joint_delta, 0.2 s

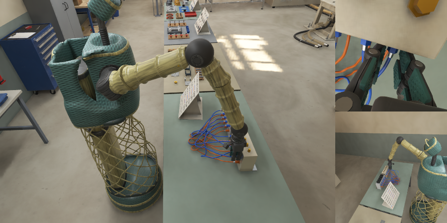R joints 123 21 -7 98 -12 -20 -5, 735 -454 111, 7 0 -100, -8 -100 -1, 23. Torso joints 834. Base. Camera 307 -1196 1141, 4 76 -65, 99 -10 -5

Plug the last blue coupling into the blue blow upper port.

R500500500501500501500505 B500500500
